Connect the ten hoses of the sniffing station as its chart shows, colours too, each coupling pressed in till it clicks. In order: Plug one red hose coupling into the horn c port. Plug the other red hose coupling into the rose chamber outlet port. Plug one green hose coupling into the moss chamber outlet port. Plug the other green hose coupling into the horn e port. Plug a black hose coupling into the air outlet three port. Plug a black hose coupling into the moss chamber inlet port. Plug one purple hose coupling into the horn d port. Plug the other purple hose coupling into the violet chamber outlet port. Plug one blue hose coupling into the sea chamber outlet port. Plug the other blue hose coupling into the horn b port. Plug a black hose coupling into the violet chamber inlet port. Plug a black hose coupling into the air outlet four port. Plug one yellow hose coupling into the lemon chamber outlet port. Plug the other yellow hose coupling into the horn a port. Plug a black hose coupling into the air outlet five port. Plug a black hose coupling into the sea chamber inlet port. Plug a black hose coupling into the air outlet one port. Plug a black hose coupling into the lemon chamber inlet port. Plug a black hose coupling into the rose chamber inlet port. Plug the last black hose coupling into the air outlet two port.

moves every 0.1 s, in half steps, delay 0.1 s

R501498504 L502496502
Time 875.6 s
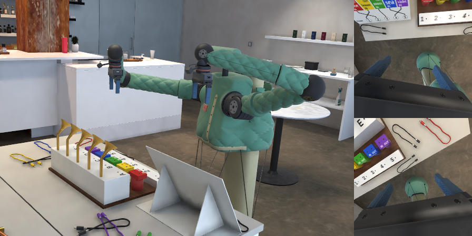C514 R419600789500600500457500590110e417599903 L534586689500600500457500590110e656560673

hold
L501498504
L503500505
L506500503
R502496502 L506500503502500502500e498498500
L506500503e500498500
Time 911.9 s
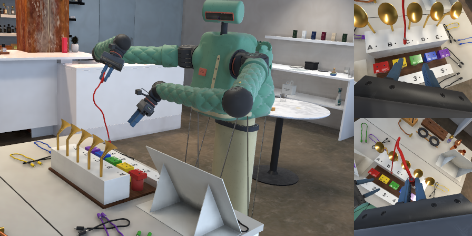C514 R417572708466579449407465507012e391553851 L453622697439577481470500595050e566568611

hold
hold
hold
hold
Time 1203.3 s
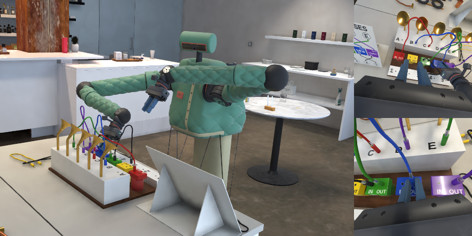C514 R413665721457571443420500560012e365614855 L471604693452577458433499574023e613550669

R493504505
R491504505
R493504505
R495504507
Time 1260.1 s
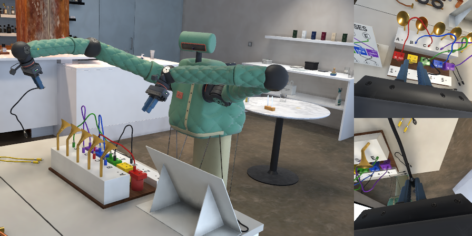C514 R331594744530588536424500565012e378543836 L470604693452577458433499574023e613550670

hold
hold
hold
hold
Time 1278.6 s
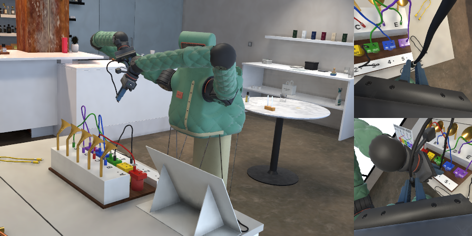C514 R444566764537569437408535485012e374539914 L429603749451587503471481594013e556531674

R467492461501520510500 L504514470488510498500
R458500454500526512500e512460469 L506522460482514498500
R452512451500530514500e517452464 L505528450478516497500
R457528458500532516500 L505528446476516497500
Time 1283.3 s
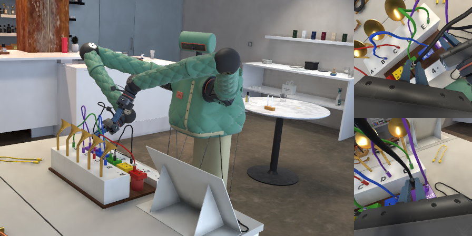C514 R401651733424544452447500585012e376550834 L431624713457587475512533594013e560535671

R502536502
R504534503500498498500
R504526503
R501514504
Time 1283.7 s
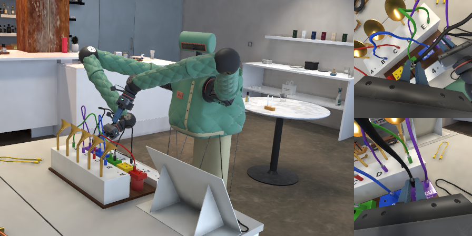C514 R401659733425545452446500584012e375556832 L431624713457587475512533594013e560535671

R501506504
hold
hold
R500498502
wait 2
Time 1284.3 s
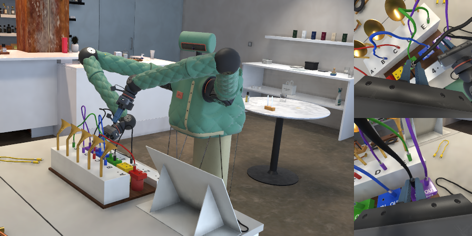C514 R402661733425545452446500584012e375557831 L431624713457587475512533594013e560535671

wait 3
R500502502500502500500
R500506502
R502508502
R500508502
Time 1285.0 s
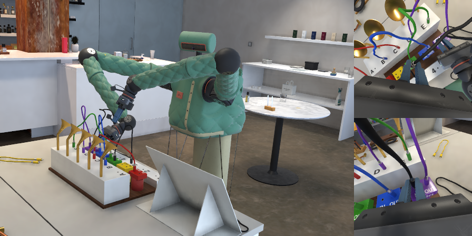C514 R402662733424545452447500585012e375558831 L431624713457587475512533594013e560535671

R499508504
R499508504
R500508502
R500510502
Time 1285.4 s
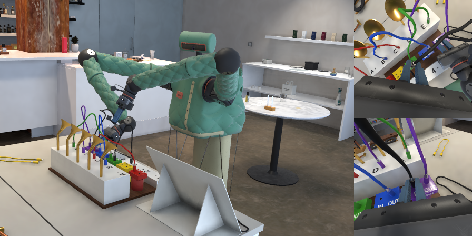C514 R402664733424544452447500585012e375559830 L431624713457587475512533594013e560535671

R500512502
R500514502
R500516502
R500514502
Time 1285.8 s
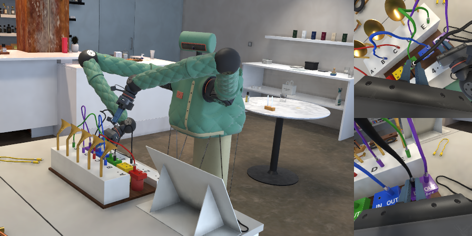C514 R402665733424544452447500585012e375561829 L431624713457587475512533594013e560535671

R500508502
R500504502
R500498502
hold
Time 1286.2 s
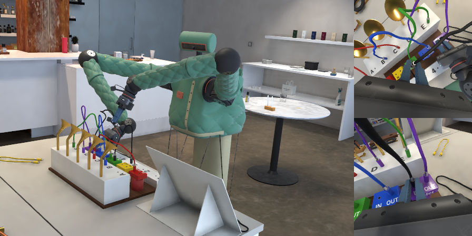C514 R402665733424544452447500585012e375561829 L431624713457587475512533594013e560536671

hold
R500500502
hold
hold
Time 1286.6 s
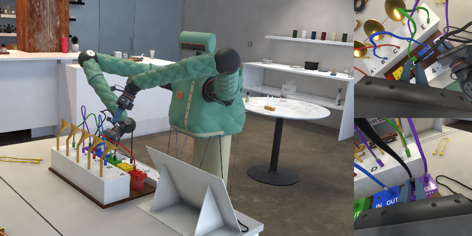C514 R402665733424545452447500585012e375561829 L431624713457587475512533594013e560535671

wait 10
R500500502500500500514
R500498502500500500511
R502496502
R503486505
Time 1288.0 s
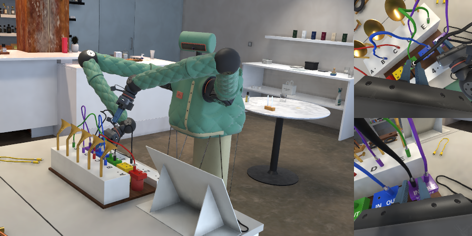C514 R402665733424545452447500585023e375561829 L431624713457587475512533594013e560535671

R505478507
R507464509e503480506
R509456509e503472508
R511448510
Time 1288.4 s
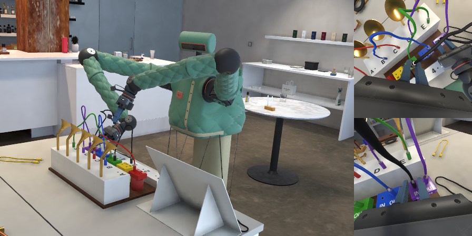C514 R403660734424545452447500585023e375558830 L431624713457587475512533594013e560535671

R513446510
R515442510
R520442515
R528442520 L501500506500498500500
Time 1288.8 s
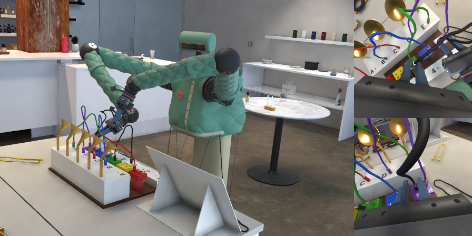C514 R405650735424545452447500585023e376550833 L431624713457587475512533594013e560535671

R535446527 L505504511502496502500
R533456535 L507512519503490505500
R524470544 L511522526507484507500
R509486554 L513534536509478511500
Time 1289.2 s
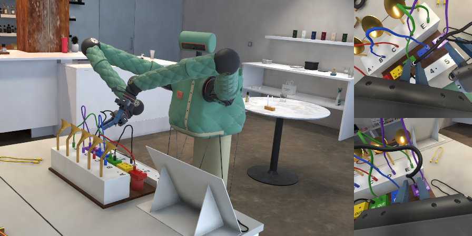C514 R412640741424545452447500585023e377544837 L432626715457587474506531595013e559536671

R491502563 L516542545510474514500
R472516567e478508556 L519546549512470516500
R458526569 L521548551512468516500
R447532573 L521548549512470516500
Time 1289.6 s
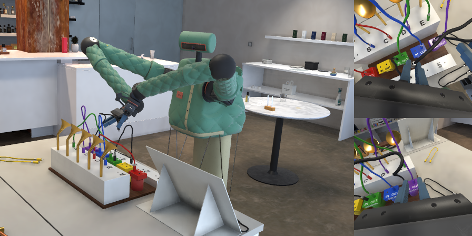C514 R409641753424545452447500585023e375543846 L435636723454584472484523596013e555542669

R445534575 L520546547512472516500
R445534575e456570615 L521546549514472518500e463554491
R450532572e449606636 L521548549514470518500
R457528563 L514552542512472516500
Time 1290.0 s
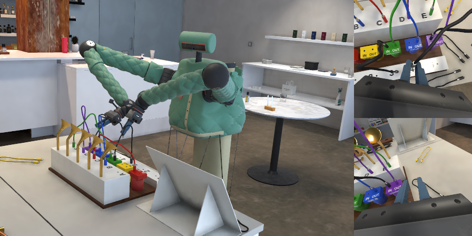C514 R398649768424545452447500585023e368550865 L439646733450581470463511592013e549552667

R465522550e492512557 L509556536510476514500
R480514529e512450498 L501558520509482511500
R490506517500500500500e523430469 L495560505507488509500
R497500508e516450472 L489558494
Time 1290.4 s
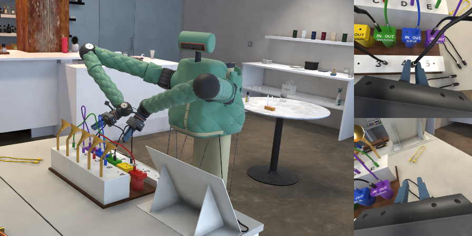C514 R391653777424544452446500584023e365555879 L440658739448579467448501585013e540564666

Re506482489 L485552492502498502500
L485542494
L487536494
L491524495
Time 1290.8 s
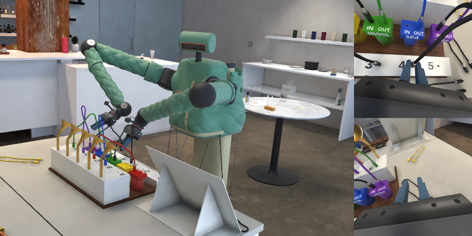C514 R390654778424545452447500585023e367548876 L437669738447579467446499584013e536573665

L497514495
L500504498
hold
hold
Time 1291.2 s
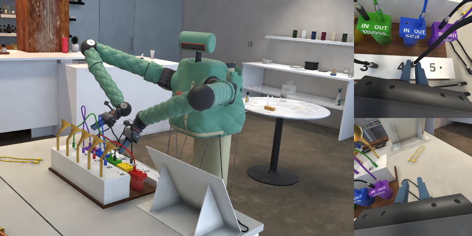C514 R390654778424545452447500585023e367548876 L436672737447579467446499584013e535576665

L502498500
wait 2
L504498499
R504498499
L504498499
hold
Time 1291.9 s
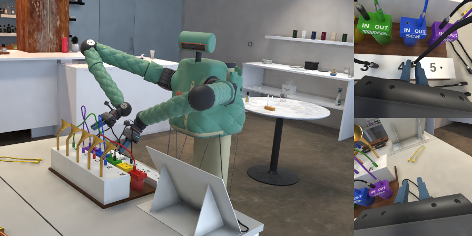C514 R390654778424545452447500585023e367548876 L436672737447579467446499584013e536576665

hold
hold
L502498500498500502500
L502502500495500505500
L502504502495500509500
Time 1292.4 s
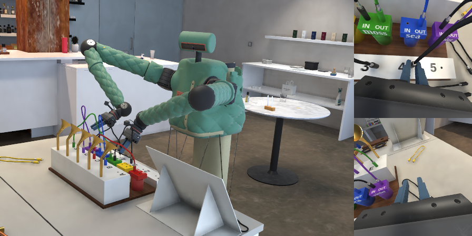C514 R390654778424545452447500585023e367548876 L436672736447578466446500584013e536576665

L502506502495500509500
L502506502
L502508500497500504500
L502508500
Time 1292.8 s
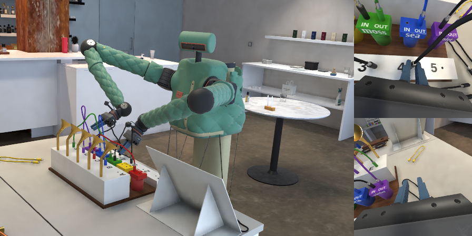C514 R390654778424545452447500585023e367548876 L436674737443574464446500584013e535579665

L502508500
L502508500
L502510500
L502514500
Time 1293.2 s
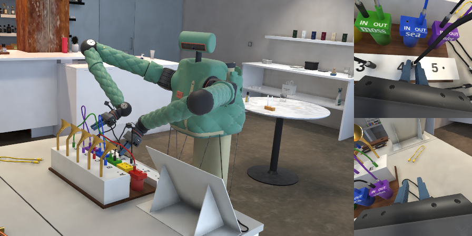C514 R390654778424545452447500585023e367548876 L436675737442573464446500584013e534581665

L502518500
L502522500
L502498500502500498500
L502498500503500496500
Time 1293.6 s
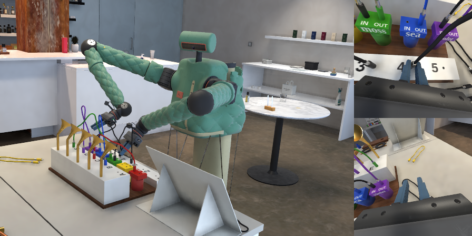C514 R390654778424545452447500585023e367548876 L436675737441572463446500584013e534582665

L500500500
hold
hold
hold
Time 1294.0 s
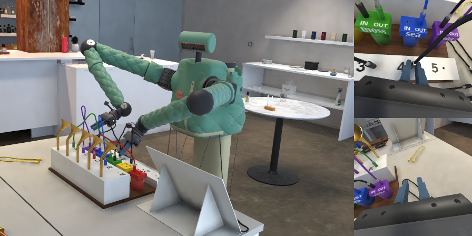C514 R390654778424545452447500585023e367548876 L436675737443573463446500584013e534581665

L502498500
L502494500502500498500
L502492500
L504494501503500494500
L506498503505500493500
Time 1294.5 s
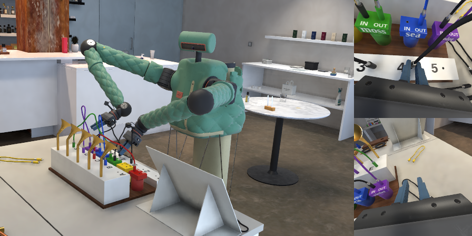C514 R390654778424545452447500585023e367548876 L435674737443574464446500584013e535581665

L506500503505500493500
L504504501503500494500
L502506500503500496500
L502508498
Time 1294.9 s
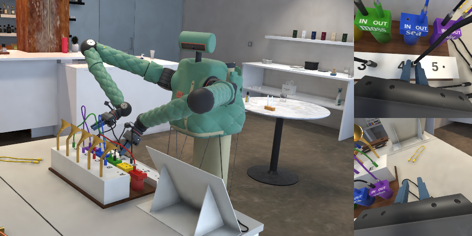C514 R390654778424545452447500585023e367548876 L436675737447578466446500584013e535579665

L502510498
L502512498
L502514498
L502516498
